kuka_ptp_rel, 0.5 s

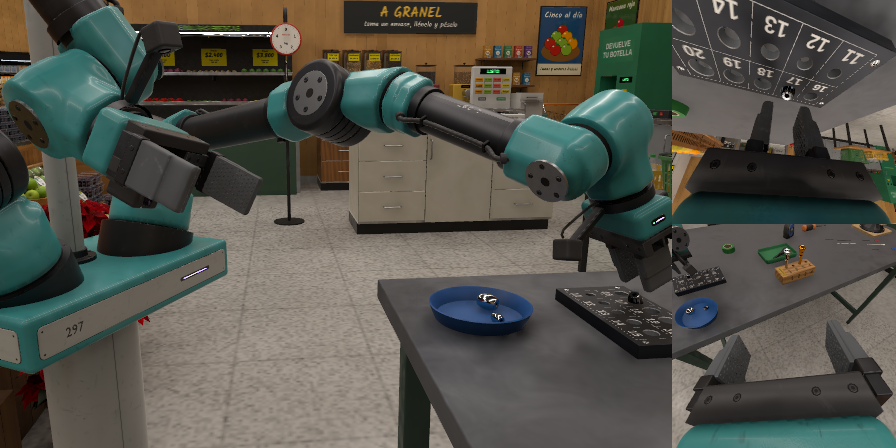R joints -1 12 141 15 -44 138, 521 -317 190, 93 -4 -37, 5 -98 21, 94. L joints -19 79 34 -45 65 72, 899 41 55, 35 26 -90, -61 80 0, 28. Camera 804 -713 268, -38 90 -22, 92 39 0

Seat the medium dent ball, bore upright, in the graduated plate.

L: PTP_REL {A1 0.31, A2 0.41, A3 1.06, A4 -0.54, A5 -1.23, A6 0.93}
